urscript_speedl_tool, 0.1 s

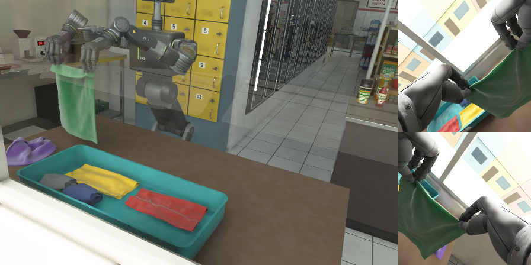R -564 286 1337, -12 96 -25, -27 -27 -92, 0, tips 16 37 125, 22 51 126, 7 51 126, -13 47 122, -28 49 109. L -415 286 1258, -13 96 -24, 60 27 75, 1, tips 16 -37 125, 21 -52 126, 5 -53 126, -12 -47 122, -27 -49 109. Base. Camera 1463, 3 38 92, 100 -9 0

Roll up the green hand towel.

speedl(in_tool([0.000, 0.000, 0.000, 0.00, 0.00, 0.00]), a=5) # right
rq_move(255) # right
set_thumb([0.000, 0.000, 0.000]) # right
set_index([0.000, 0.000, 0.000]) # right
set_middle([0.000, 0.000, 0.000]) # right
set_ring([0.000, 0.000, 0.000]) # right
set_little([0.000, 0.000, 0.000]) # right
speedl(in_tool([0.000, 0.000, 0.000, 0.00, 0.00, 0.00]), a=5) # left
rq_move(255) # left
set_thumb([0.000, 0.000, 0.000]) # left
set_index([0.000, 0.000, 0.000]) # left
set_middle([0.000, 0.000, 0.000]) # left
set_ring([0.000, 0.000, 0.000]) # left
set_little([0.000, 0.000, 0.000]) # left
set_base([0.000, 0.000, 0.00])
